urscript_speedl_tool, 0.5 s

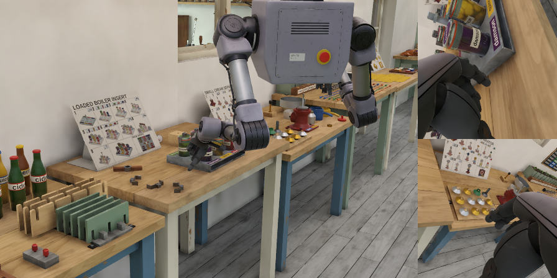R 526 392 2200, -1 100 6, -19 -6 98, 96, tips 15 -12 123, 26 105 124, 5 106 125, -16 106 122, -40 102 103. L -52 642 1871, -47 88 6, -16 -1 -99, 68, tips 14 6 124, 25 -99 126, 5 -56 106, -11 -40 66, -27 -38 59. Base. Camera 709, 0 28 96, 100 -2 0

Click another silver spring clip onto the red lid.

speedl(in_tool([0.000, 0.000, 0.000, 0.00, 0.00, 0.00]), a=5) # right
rq_move(0) # right
set_thumb([0.000, 0.000, 0.000]) # right
set_index([0.000, 0.000, 0.000]) # right
set_middle([0.000, 0.000, 0.000]) # right
set_ring([0.000, 0.000, 0.000]) # right
set_little([0.000, 0.000, 0.000]) # right
speedl(in_tool([0.000, 0.000, 0.000, 0.00, 0.00, 0.00]), a=5) # left
rq_move(64) # left
set_thumb([0.002, 0.003, -0.001]) # left
set_index([0.001, -0.004, -0.001]) # left
set_middle([0.000, 0.006, -0.025]) # left
set_ring([0.000, 0.000, 0.000]) # left
set_little([0.000, 0.000, 0.000]) # left
set_base([0.000, 0.000, 0.000])
